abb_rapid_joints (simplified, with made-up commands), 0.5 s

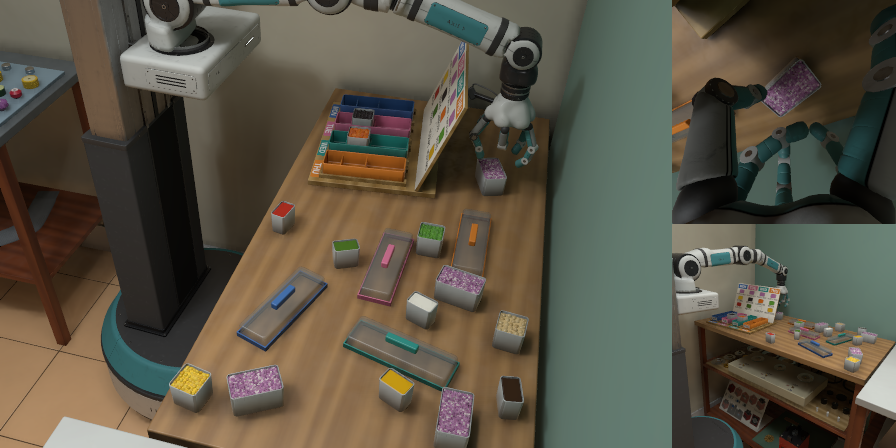R joints -3 73 35 0 72 -11, 806 43 101, -1 -1 -100, 97 25 -1, 72, tips 0 -45 147, 110 -36 130, 26 35 147, -25 35 146, 18 6 122. Torso joints 770. Base. Camera 823 -1297 954, -22 74 -64, 95 30 2
MoveAbsJ [-3.4,73.2,34.7,-0.5,72.3,-10.6], v10, fine, tool0;
g_MoveTo 71.9;
Set_thumb [0.0,-45.1,146.7];
Set_index [110.2,-36.0,130.2];
Set_middle [25.7,34.8,146.7];
Set_ring [-25.3,35.3,146.2];
Set_little [18.1,5.7,122.2];
Set_torso [769.6];
Set_base [0.0,0.0,0.0];

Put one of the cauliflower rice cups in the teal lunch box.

MoveAbsJ [-5.0,74.9,34.2,-0.1,70.9,-16.0], v60, fine, tool0;
g_MoveTo 71.5;
Set_thumb [0.0,-45.0,146.7];
Set_index [112.3,-36.8,128.4];
Set_middle [25.7,34.6,146.7];
Set_ring [-25.2,35.1,146.2];
Set_little [21.0,6.5,107.2];
Set_base [0.0,-0.1,0.0];
